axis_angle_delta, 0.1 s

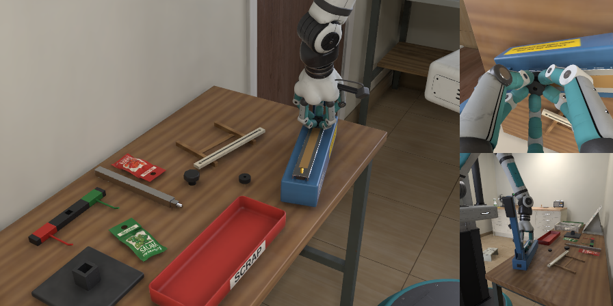R 412 223 90, 18 -25 -95, 55 83 -12, 20, tips 0 -19 146, 18 -6 145, 10 13 144, -13 14 145, -18 -6 145. Base. Camera -346 1079 731, 66 -52 -54, -63 -78 -3

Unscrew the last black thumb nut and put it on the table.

position: 0.0 0.0 -0.2; rotation: -0.18 0.26 0.95 25.9; gripper: 0.5; thumb: 0.0 0.8 -0.4; index: -0.9 0.1 -0.4; middle: -0.2 -0.3 0.0; ring: 0.9 -0.4 -0.4; little: 0.7 0.4 -0.4
